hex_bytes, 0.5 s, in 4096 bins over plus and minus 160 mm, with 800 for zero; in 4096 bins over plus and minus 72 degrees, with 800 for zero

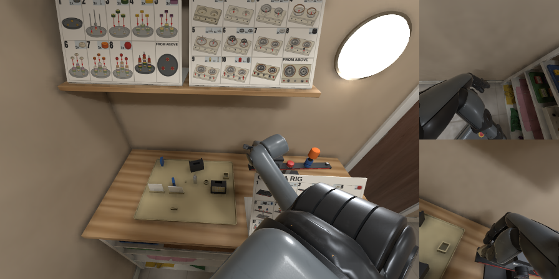R 202 567 499, -14 99 4, 24 0 97, 9, tips 17 32 124, 24 55 124, 6 60 125, -14 43 57. L -358 930 -129, 41 60 69, 81 -59 3, 96, tips 17 13 122, 29 -106 123, 6 -107 125, -18 -107 121. Base. Head -40 42. Camera 1655, 0 67 74, 100 0 0

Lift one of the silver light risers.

7F8803821800800800FFF7F481A7F8800800800800800800800800800800800800800800800000800800800800800800800800800800800800800800800800800
